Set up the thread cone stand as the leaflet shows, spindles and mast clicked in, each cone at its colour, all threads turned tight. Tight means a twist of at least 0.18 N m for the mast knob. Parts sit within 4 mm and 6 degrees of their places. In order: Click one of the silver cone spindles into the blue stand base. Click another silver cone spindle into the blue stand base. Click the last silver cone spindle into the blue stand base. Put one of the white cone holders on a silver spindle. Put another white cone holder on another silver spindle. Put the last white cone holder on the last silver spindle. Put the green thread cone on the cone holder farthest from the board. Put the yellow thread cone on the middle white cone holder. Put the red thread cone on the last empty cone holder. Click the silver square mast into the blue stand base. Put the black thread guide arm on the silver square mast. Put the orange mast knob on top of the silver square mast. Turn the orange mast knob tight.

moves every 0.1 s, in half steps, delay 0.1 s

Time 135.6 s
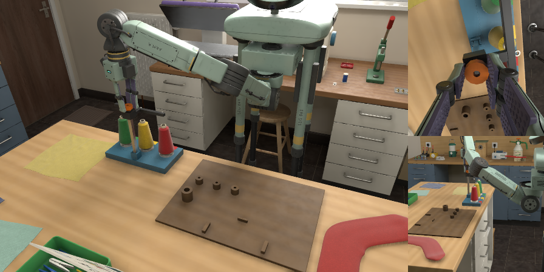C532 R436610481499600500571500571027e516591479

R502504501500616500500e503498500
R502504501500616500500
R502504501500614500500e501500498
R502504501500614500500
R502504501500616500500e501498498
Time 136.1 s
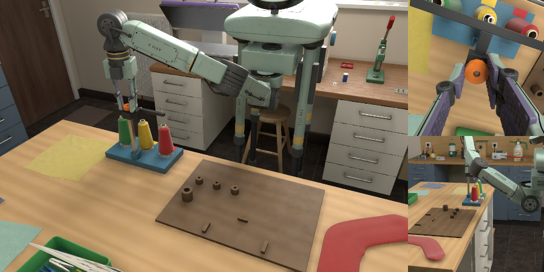C532 R436610481500600500599500486027e516590479

R502502501500618500500e501498498
R502502501500616500500e501498498
R502502501498606499500
R502502501500566500500e500500500
R500502500500526500500
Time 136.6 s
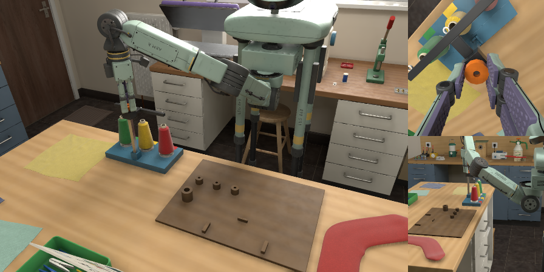C532 R436610481500600500530500405027e516591479

hold
hold
R500502500500500500511
hold
hold
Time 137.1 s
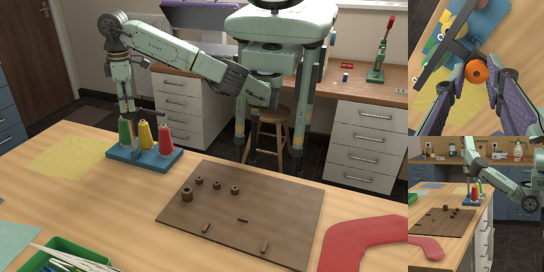C532 R436610481500600500519500402028e516590479

hold
R500500500500492500500
R500500500500454500500
R500500500500414500500
R500500500500392500500
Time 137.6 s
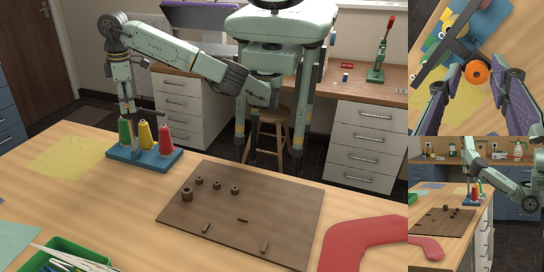C532 R436610481500600500531500405038e517590479

R500500500500386500500
R501498498500388500500
R501500498500386500500e505490504
R501500498500386500500e503496500
R500500500502388501500e501500498
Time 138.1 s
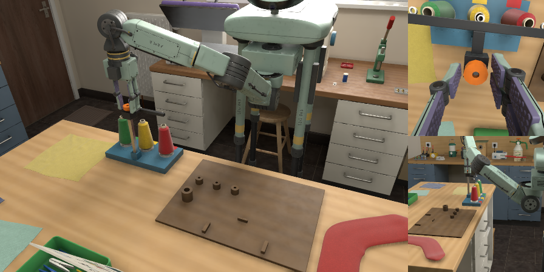C532 R436610481500600499594500466038e518586481

R500500500500388500500e500500500
R500500500500386500500e500500500
R500500500500388500500e500500500
R500500500500386500500e501502498
R500498500500386500500e500500500
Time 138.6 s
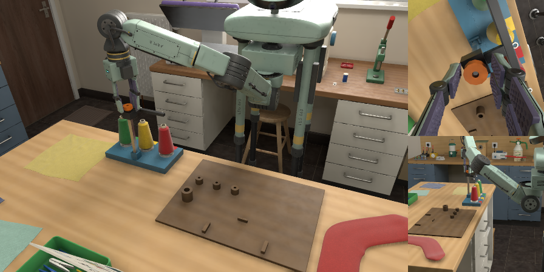C532 R436610481500600500578500563038e518586481

R500500500500388500500e501500498
R500500500500388500500e503502500
R500500500500386500500e503502500
R500500500500388500500e500500500
R502500501500386500500e500500500
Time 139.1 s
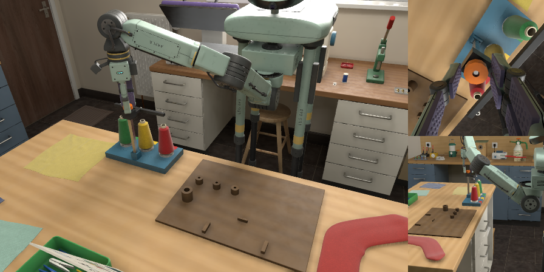C532 R436610481500600500477500597038e518586481

R502500501500386500500e500500500
R500500500500388500500e500500500
R500500500500386500500e500498500
R500500500500386500500e500500500
R500500500500388500500e500500500
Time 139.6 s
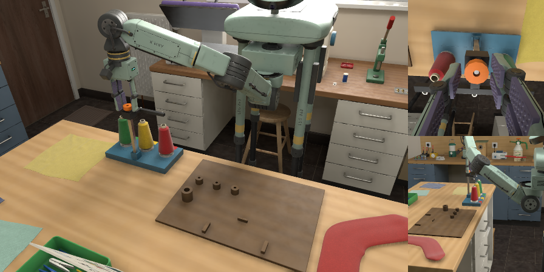C532 R436610481500600500404500529038e519586481

R500500500500388500500e498500499
R499500502500386500500e498500499
R499500502500388500500e499500502
R500500500500386500500e499500502
R500500500500396500500e500500500
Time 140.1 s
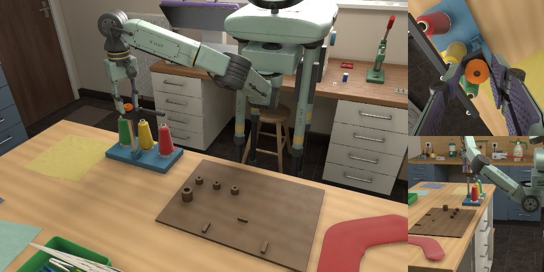C532 R436610481500600500419500441038e519586481

R500500500500434500500
R500500500500476500500
hold
R500500500500500500462
R500500500
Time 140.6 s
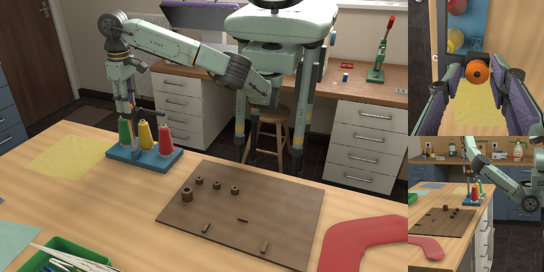C532 R436610481500600499467499406038e519586481

hold
hold
hold
hold
R502500501500508500500
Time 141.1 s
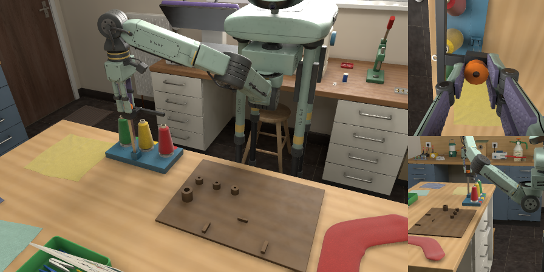C532 R436610481500600499467499406027e519586481

R502500501500546500500
R502500501500586500500
R502500501501608498500
R502500501501612498500
R502500501500614500500
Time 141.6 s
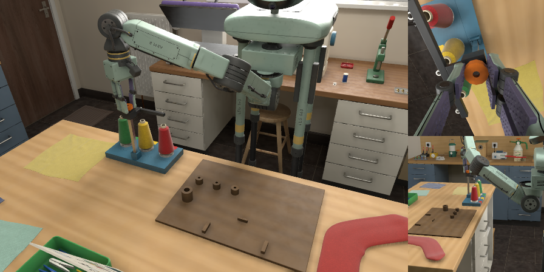C532 R436610481500600499432499427027e518588480

R502500501500614500500
R502500501500616500500e496502499
R502500501500616500500
R502500501500614500500e502496501
R502500501500616497500
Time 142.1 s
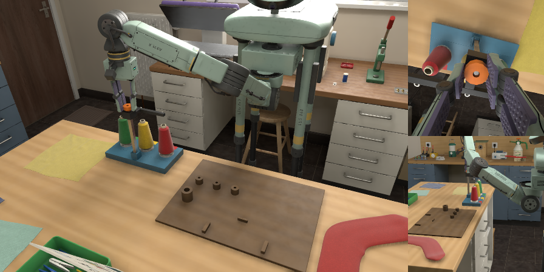C532 R436610481499600500405499530027e517591479

R502500501498616499500e499498502
R502500501500616500500e500498500
R502500501500614500500e500498500
R502500501498614499500e499498502
R502500501498612499500e499498502
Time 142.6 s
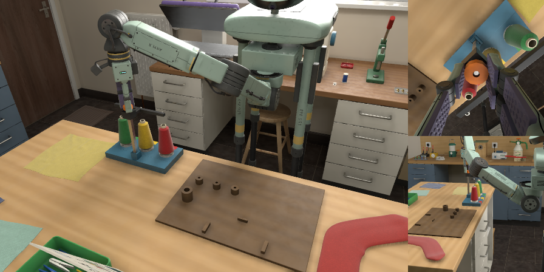C532 R436610481499600500478500598027e517590479

R500500500500614500500e500500500
R500500500500614500500e497500500
R500498503498612499500e499500502
R500498503498614499500e499498502
R502498501500614500500e500498500
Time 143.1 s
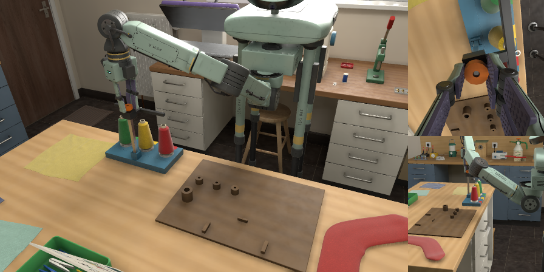C532 R436610481500600500564500577027e517590479

R502498501500614500500e500500500
R500498503500612500500e499500502
R500500503500612500500e499498502
R500500503500612500500
R502500501500614500500e501500498
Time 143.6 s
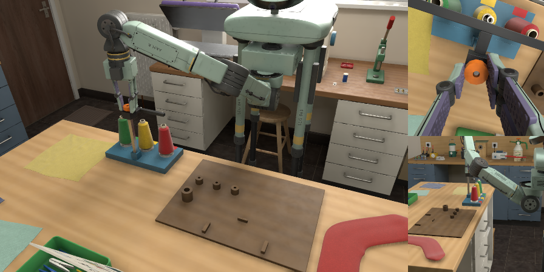C532 R436610481500600500597500475027e517590479

R502500501500614500500e502496501
R502500501500614500500e502496501
R500498503498604499500
R500498503500568500500
R502498501500526500500
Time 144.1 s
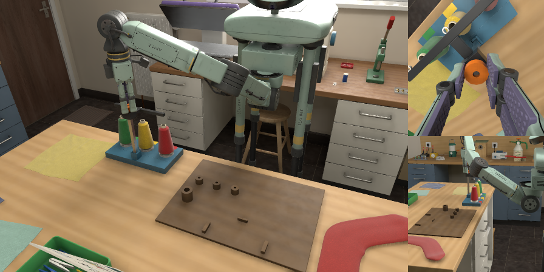C532 R436610481500600500530500404027e516591479

hold
hold
R502498501500500500511
Re503492502
hold
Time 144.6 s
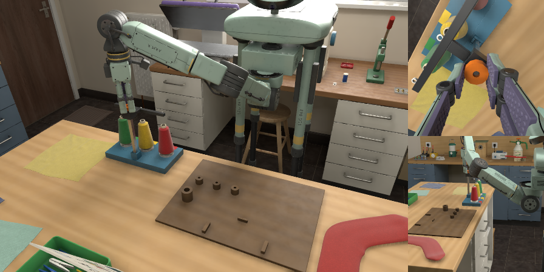C532 R436610481500600500518500402028e516591479

hold
R498502499500490500500
R498502499500452500500
R500500500500414500500
R500498500500392500500
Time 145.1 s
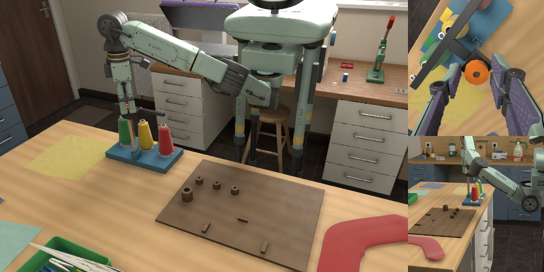C532 R436610481500600500531500405038e517590479

R500500500500386500500
R500500500500386500500
R500500500500386500500e503490505
R498500499500386500500e502498501
R500500500500386500500e500500500
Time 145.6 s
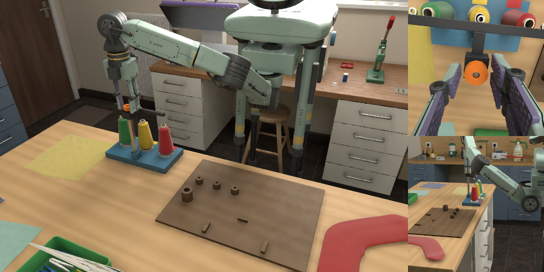C532 R436610481500600500597500476038e518586481

R501500498500388500500e501500498
R501500498499390502500e503500500
R500500500499388502500e501502498
R500500500500386500500
R500500500502386501500e498498499
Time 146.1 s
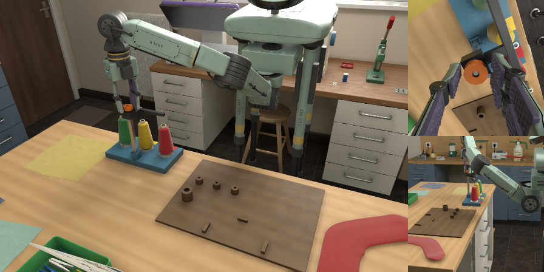C532 R436610481500600499578500562038e518586481

R500500500500388500500e500504497
R501500498500386500500e500504497
R500500500500388500500e500500500
R502500501500388500500e502500501
R502500501500388500500e500500500
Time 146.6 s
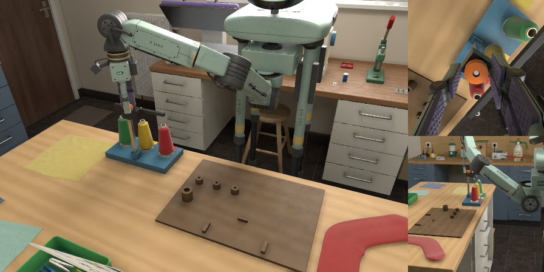C532 R436610481500600500475500597038e518586481

R500500500500386500500e500500500
R500500500500388500500e500500500
R499500502500388500500e500500500
R499500502500388500500e500500500
R500500500500388500500e500500500
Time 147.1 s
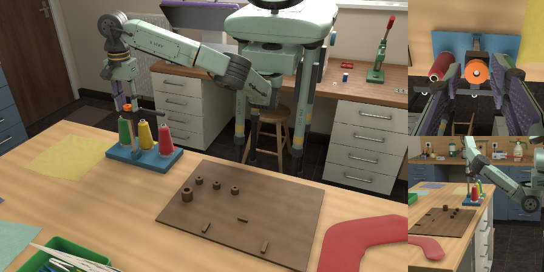C532 R436610481500600500404500529038e519586481

R500500500500386500500e500500500
R500500500500388500500e500500500
R499500502500386500500e500500500
R500500500500390500500e500502500
R500500500500396500500e500502500
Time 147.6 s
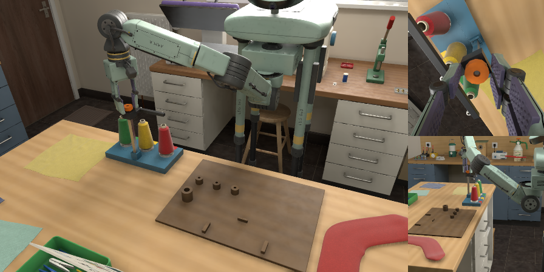C532 R436610481500600500426500433038e518586481

R500500500500432500500
R500500500500474500500
hold
R500500500500500500462
hold
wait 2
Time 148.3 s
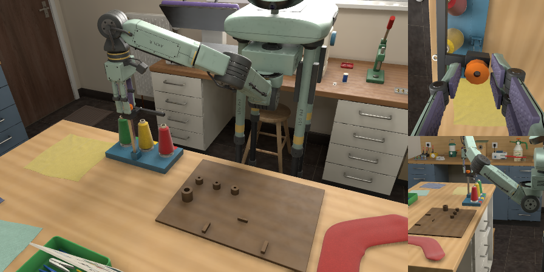C532 R436610481500600500467500405038e519586481

hold
hold
hold
hold
hold
hold
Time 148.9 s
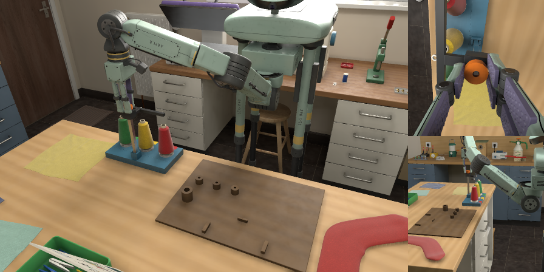C532 R436610481500600500467500406028e519586481

R500500503500508500500
R502500501500546500500
R502500501500588500500
R502500501501608498500
R500500503501616498500
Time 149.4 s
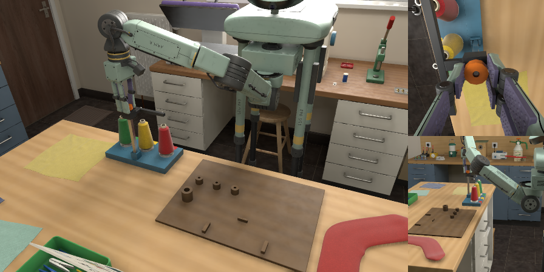C532 R436610481500600499440499420027e518587480

R502500501501614498500
R502500501501616498500
R502500501501612498500e497504498
R502500501501612498500
R502500501500616500500e502496501
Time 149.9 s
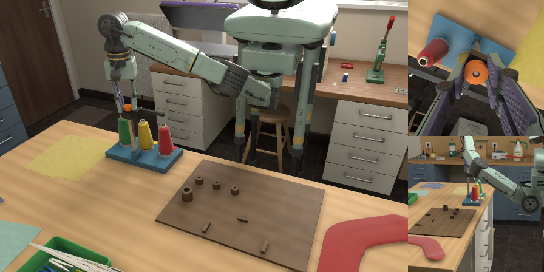C532 R436610481500600500401500510027e516591479

R502500501500614500500
R500500500498612499500e498498503
R500500500498612499500e498496503
R502500501500612500500e500498500
R500500500500614500500e499498502
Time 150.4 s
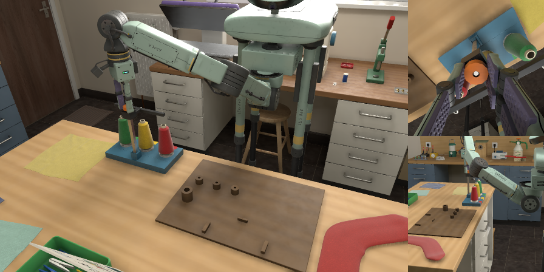C532 R436610481500600500458500591027e517590479

R500500500498614499500
R500500500498612499500e499500502
R500500500500614500500e502496501
R500500500500614500500
R499500502500614500500e500500500
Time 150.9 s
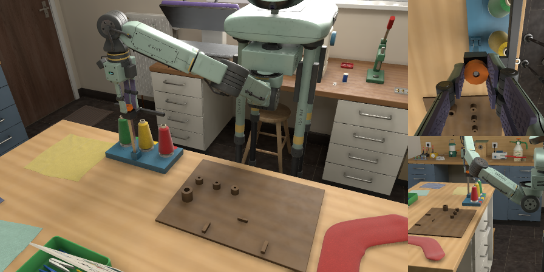C532 R436610481500600500556500583027e516590479

R499500502500612500500
R499500502500614500500e502498501
R499500502500614500500e503496502
R500500500500614500500
R500500500500612500500e500502500
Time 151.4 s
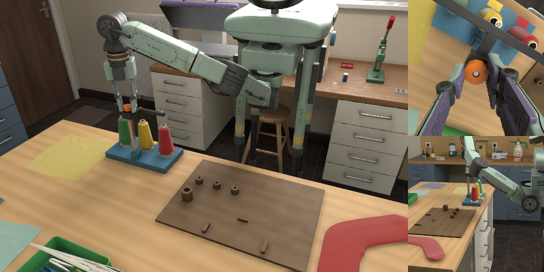C532 R436610481500600500600500494027e516590479

R499500502500612500500e502500501
R500500503500612500500e503498500
R500500503500612500500e503498500
R500500503502604501500
R499500502502570501500e500500500
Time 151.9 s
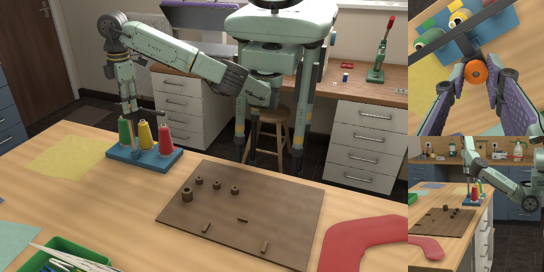C532 R436611481500600499556499417027e516590479

hold
hold
hold
R500500503502500501511
hold
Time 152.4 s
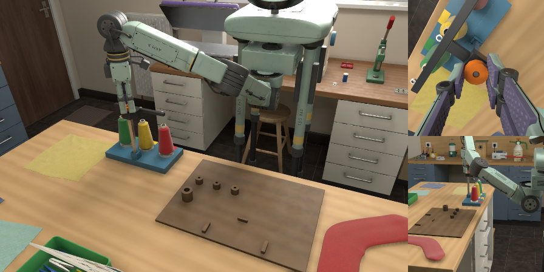C532 R436611481500600499519499402027e516590479

hold
R500498497
R500500497500476500500
R500500500500434500500
R500500500500404500500
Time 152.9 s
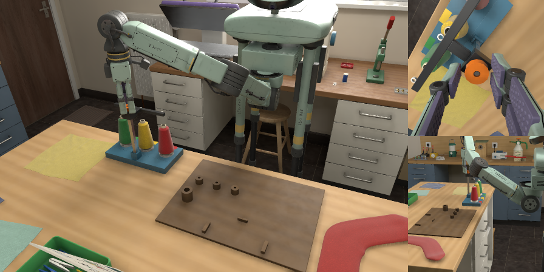C532 R436610481500600500524500403038e517590479

R500500500500394500500
R500500500500392500500
R500498500500392500500
R500498500500392500500e505492504
R501500498500392500500
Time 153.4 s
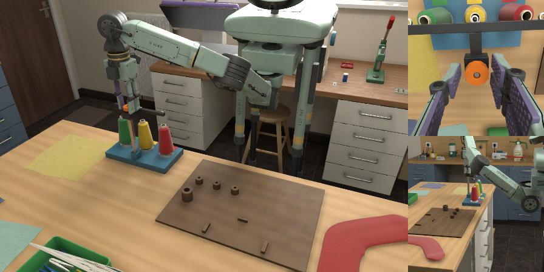C532 R436610481500600500592500461038e518586481

R501502498502394501500e502502497
R501500498500390500500e498504499
R498500499500394500500e498504499
R499500502500392500500e500500500
R500500500500392500500e503502500
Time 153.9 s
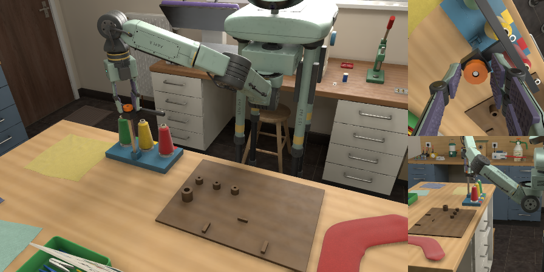C532 R436610481500600500584500555038e518586481

R501500498500392500500e500500500
R500500500500392500500e500500500
R502500501500392500500e501500498
R500500500500416500500
R500500500500458500500
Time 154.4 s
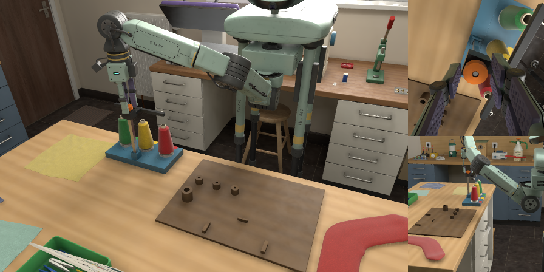C532 R436610481500600500510500600038e518586481

hold
hold
R500500500500500500462
hold
hold
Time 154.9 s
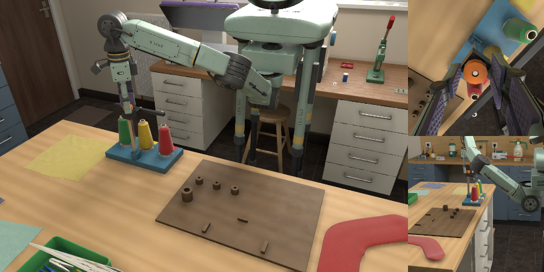C532 R436610481500600500481500598038e519586481

hold
hold
hold
R500500500500522500500
R500500500500562500500
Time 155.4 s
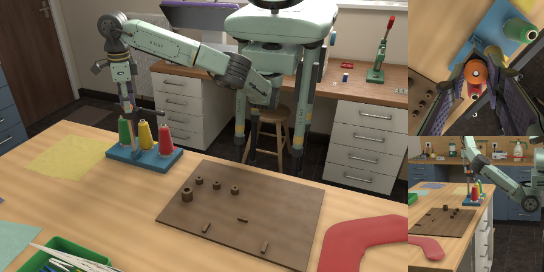C532 R436610481500600500481500598027e519586481

R499500502500592500500
R499500502500598500500
R499500502500600500500
R499502502500600500500
R499502502500602500500
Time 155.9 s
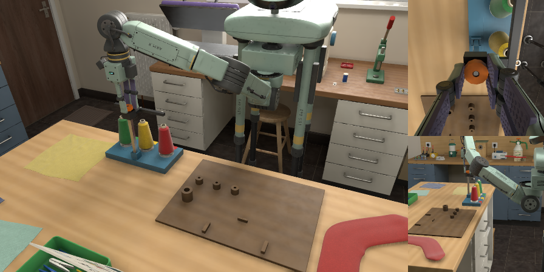C532 R436611481500600499552500585027e517589480

R499502502500600500500e497506498
R499502502500596500500
R499502502500584500500e502498501
R499502502500576500500
R499502502500574500500e500498500
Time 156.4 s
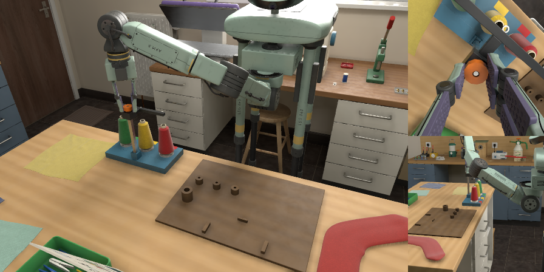C532 R436611481500600499598500522027e516591479

R499502502501574498500
R500502503500574500500e500498500
R500502503500560500500
R499502502500530500500
hold
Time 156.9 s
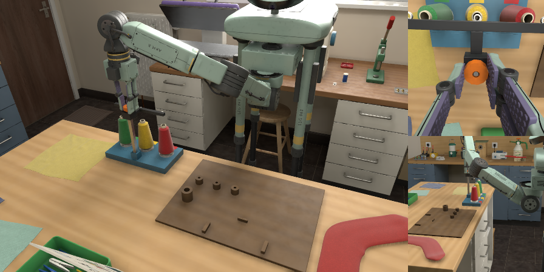C532 R436611481500600499589500455027e516591479

hold
R499502502502504501512
hold
hold
hold
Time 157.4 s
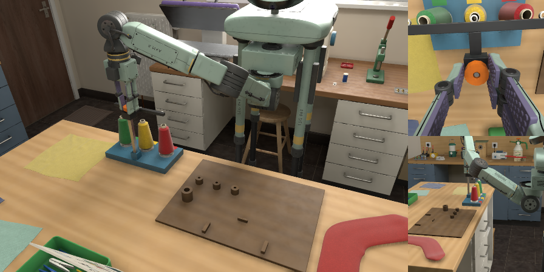C532 R436611481500600500587500451032e516591479

R501494498
R503474500498500503500e504480511
R506452505495500506511e513466515
R534452519497500508500e540468501
R563466534497500508500
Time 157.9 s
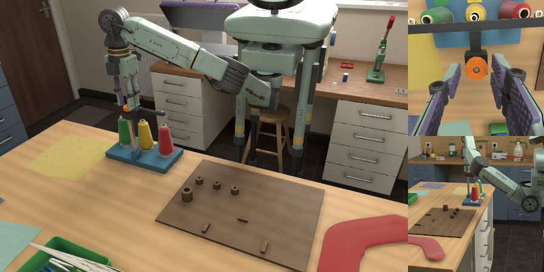C532 R436606481498600498587501451040e517588480

R586486542494500511500
R594498548492500514500
R597508551492500517500
R597510551492500517500
R599510549493500515500
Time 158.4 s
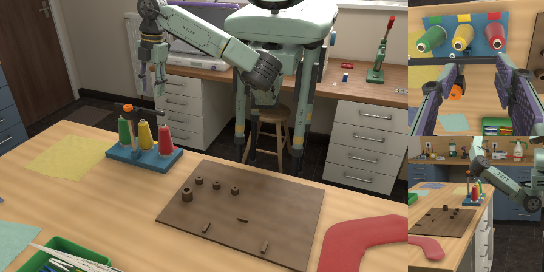C532 R455602491488599492587507450050e542584474

R593508547495500513500
R576508539496500512500
R553506529497500508500
R528504517
R511502506500500500500
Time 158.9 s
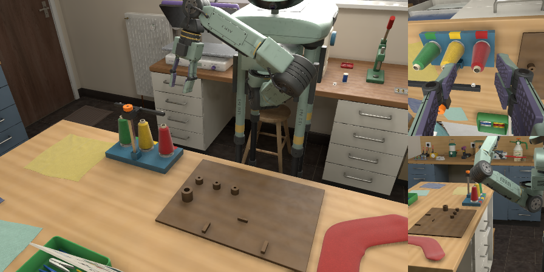C532 R478604504473595485585516449050e563587471

hold
hold
hold
hold
hold
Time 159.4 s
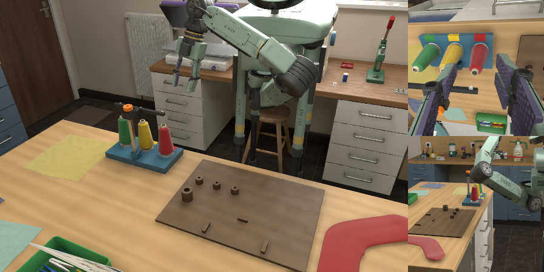C532 R479605504473595485585516449050e564588471

hold
hold
hold
hold
hold
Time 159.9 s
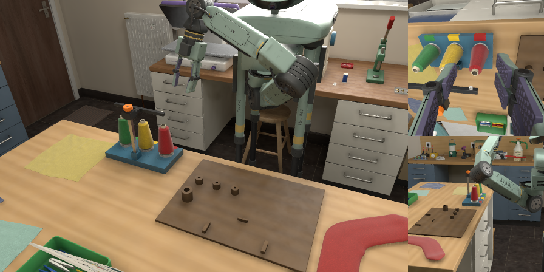C532 R479605504473595485585516449050e564588471

done
